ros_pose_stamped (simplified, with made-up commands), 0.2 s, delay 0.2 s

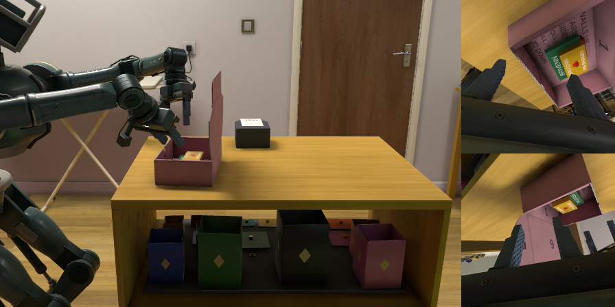R 569 -207 158, 32 64 -70, -90 44 0, 40. L 528 105 128, 5 -33 -94, 75 -61 26, 85. Base. Camera 791 -1368 483, -6 95 -29, 100 6 0
right_pose: {position: {x: 0.5690, y: -0.2069, z: 0.1576}, orientation: {x: -0.487, y: 0.782, z: 0.205, w: 0.331}}
right_gripper: {position: 0.0402}
left_pose: {position: {x: 0.5279, y: 0.1053, z: 0.1277}, orientation: {x: 0.897, y: 0.407, z: -0.046, w: 0.166}}
left_gripper: {position: 0.0854}
base: {forward: 0.0000, left: 0.0000, turn_left: 0.000}

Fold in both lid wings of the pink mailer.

right_pose: {position: {x: 0.5690, y: -0.2072, z: 0.1575}, orientation: {x: -0.488, y: 0.782, z: 0.204, w: 0.330}}
left_pose: {position: {x: 0.5263, y: 0.1348, z: 0.1351}, orientation: {x: 0.819, y: 0.524, z: -0.092, w: 0.213}}
left_gripper: {position: 0.0794}
base: {forward: 0.0000, left: 0.0002, turn_left: 0.000}
